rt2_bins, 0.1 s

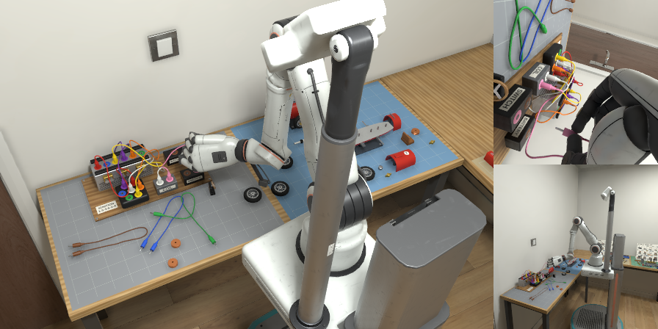R 598 99 135, 93 -1 -37, 4 100 6, 0, tips 25 52 155, 26 78 157, 9 64 89, -15 61 79, -31 59 72. Base. Camera -463 567 1269, 58 -36 -73, -54 -84 -1

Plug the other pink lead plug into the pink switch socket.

0 128 128 123 125 128 128 255 128 128 128 128 128 128 128 128 128 128 128 128 128 128 128 128 128 128
